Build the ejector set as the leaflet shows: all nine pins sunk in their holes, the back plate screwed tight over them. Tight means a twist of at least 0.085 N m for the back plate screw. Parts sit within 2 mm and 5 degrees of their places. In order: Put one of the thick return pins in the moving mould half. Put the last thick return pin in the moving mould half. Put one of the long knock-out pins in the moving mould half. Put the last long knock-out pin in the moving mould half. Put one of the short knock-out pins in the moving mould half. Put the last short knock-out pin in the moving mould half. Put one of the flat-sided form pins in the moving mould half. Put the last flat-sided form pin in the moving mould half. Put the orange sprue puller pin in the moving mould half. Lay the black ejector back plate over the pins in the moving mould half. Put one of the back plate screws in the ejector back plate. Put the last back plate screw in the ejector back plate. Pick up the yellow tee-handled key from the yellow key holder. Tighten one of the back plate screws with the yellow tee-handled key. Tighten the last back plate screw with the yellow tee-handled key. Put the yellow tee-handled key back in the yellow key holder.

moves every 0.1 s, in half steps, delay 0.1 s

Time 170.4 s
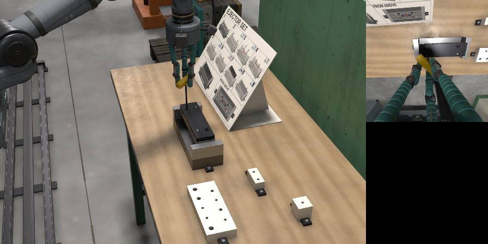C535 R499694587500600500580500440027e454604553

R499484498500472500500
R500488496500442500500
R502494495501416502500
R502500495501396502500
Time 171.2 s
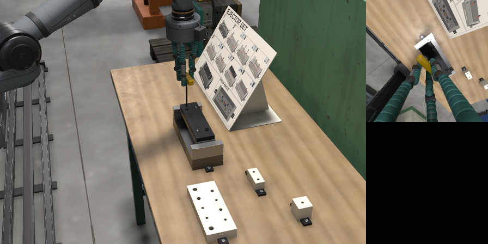C535 R499691586501600500593499538027e455601550

R508502498501386502500
R506500499501386502500
R504500500500388500500
R505500502500388500500
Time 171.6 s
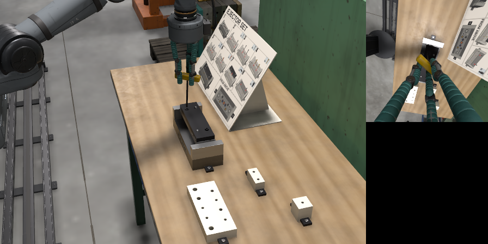C535 R501691585500600500521499598027e457603549

R506500504500384500500
R504500505501384502500
R503500505501386502500
R503500505500386500500
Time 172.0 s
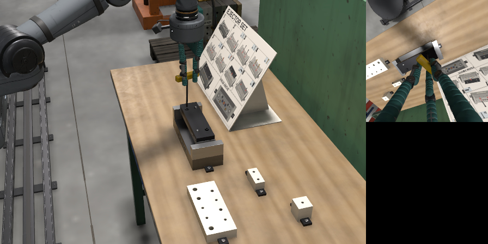C535 R502691586500600501439500579027e457606548

R501500506500386500500
R499500507500388500500
R498500505500384500500
R498498505500386500500
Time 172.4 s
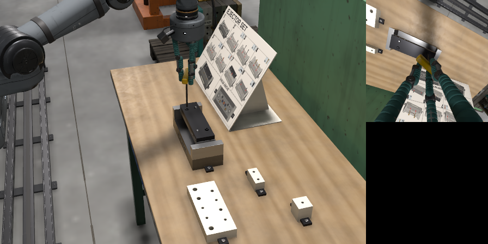C535 R502691588500600501400500504027e458608549

R495498504500386500500
R493500503500386500500
R495500503500386500500
R494500501500390500500
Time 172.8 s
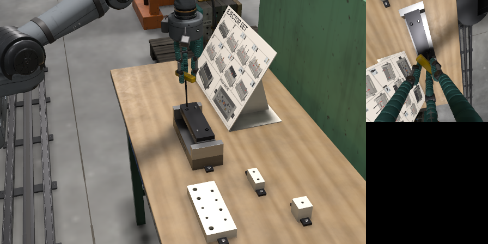C535 R501691588501600501433501426027e457608549

R496500500500406500500
R497500499500428500500
R497504499498460501500
R497510499498486501500
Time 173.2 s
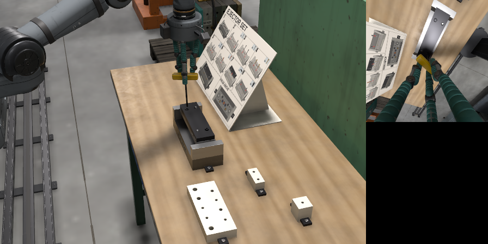C535 R500691588501600501490501400027e457607548

R500512500500498500500
R500508500
R500506500
R500506500
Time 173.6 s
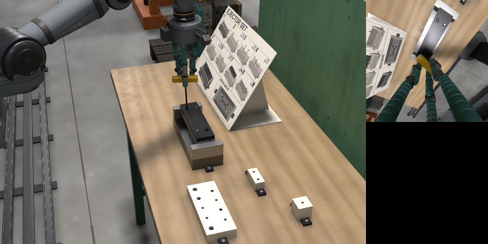C535 R500693588501600500493501400027e457608549

hold
hold
hold
R503500501500528500500
R503500501500560500500
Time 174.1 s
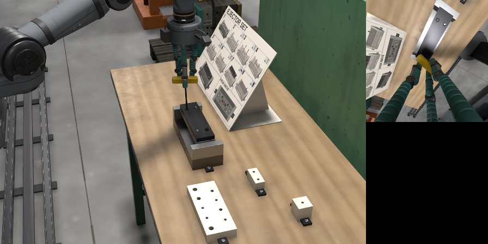C535 R500694588500600501492501400027e457609549

R504500500499586498500
R506500499501604497500
R507500497502612499500
R507500497500612500500
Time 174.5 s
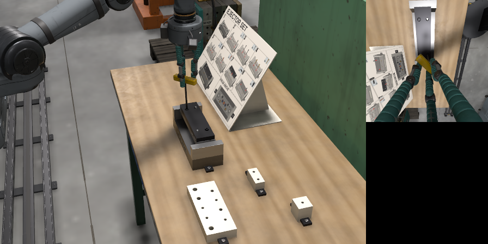C535 R501694588501600500436501423027e457609549

R505500497500612500500
R505500496499614498500e502502495
R504500494499612498500
R503500492502612499500
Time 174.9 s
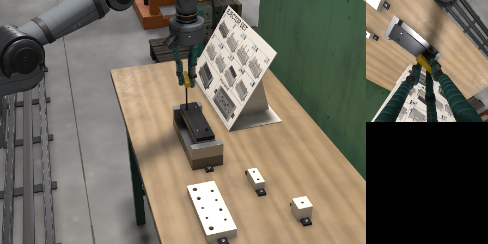C535 R502694588500600501401500488027e458610549

R501500493502614499500
R499500494500614500500
R497500495498614501500
R497500495500614500500
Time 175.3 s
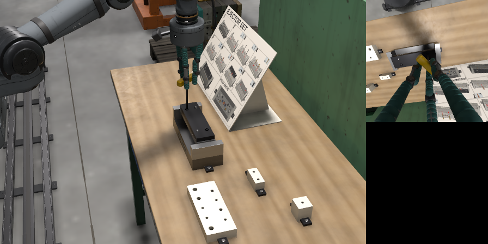C535 R502694586501600501434499575027e458607548

R496500495499612498500
R495500498500614500500
R495500498498612501500
R494500501500614500500
